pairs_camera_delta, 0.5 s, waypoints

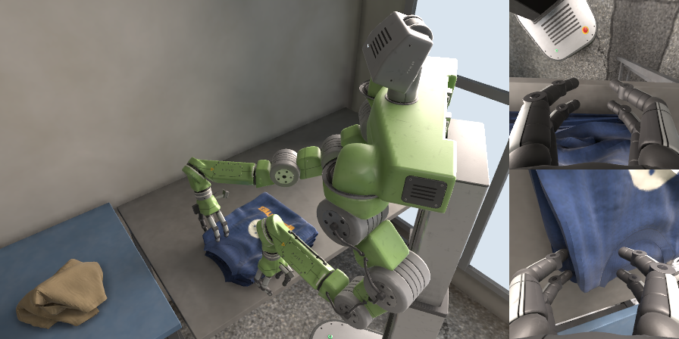R -141 229 1402, 23 90 37, 54 20 -82, 70, tips 18 -43 146, 18 43 146, -18 43 147, -18 -43 147. L 64 376 1260, 6 80 60, -81 39 -44, 43, tips 18 29 146, 18 -30 147, -18 -30 147, -18 29 147. Base. Camera 1106, -6 -79 -60

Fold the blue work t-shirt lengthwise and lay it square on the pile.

R: position x=+0 y=+0 z=+0 rotation rx=-0.1 ry=+0.1 rz=+0.0 grip=-1 thumb thumb_x=+0 thumb_y=+1 thumb_z=+0 index index_x=+0 index_y=+0 index_z=+0 middle middle_x=+0 middle_y=+0 middle_z=+0 ring ring_x=+0 ring_y=+0 ring_z=+0 | L: position x=-8 y=-7 z=+9 grip=-1 thumb thumb_x=+0 thumb_y=+0 thumb_z=+1 index index_x=+0 index_y=+0 index_z=+0 middle middle_x=+0 middle_y=+0 middle_z=+0 ring ring_x=+0 ring_y=-1 ring_z=+0 | base forward=+0 left=+0 turn_left=+0.0
